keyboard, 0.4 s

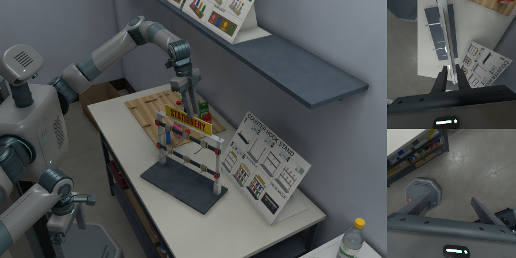R -370 986 731, 0 100 0, -12 0 -99, 128. L -4 858 1255, 20 97 -16, 61 0 79, 26. Base. Camera 1999, 0 60 80, 100 0 0

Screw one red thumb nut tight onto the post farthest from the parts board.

L> a7 w8 B 9 -7 0.0
